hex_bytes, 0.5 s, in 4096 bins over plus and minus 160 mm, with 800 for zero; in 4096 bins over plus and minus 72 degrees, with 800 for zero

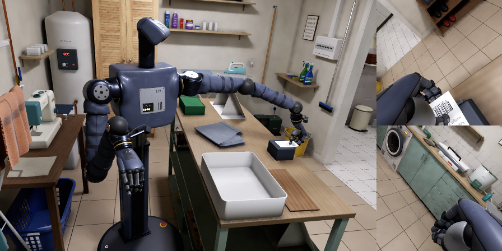R -132 565 755, 10 99 -14, 52 -17 -83, 0, tips 15 41 124, 21 51 126, 4 49 125, -12 51 122, -28 90 109. L 669 687 1429, -33 94 -5, -93 -33 -16, 25, tips 15 -26 124, 21 -66 125, 4 -66 125, -13 -65 122, -28 -67 109. Base. Camera 769, 3 40 92, 100 -7 0

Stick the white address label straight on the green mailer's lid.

800800800800800800FFF8008008008008008008008008008008008008008008008037DE7DC800800800E348027BB8028008508018008518017FE8638057FF80B801800800800
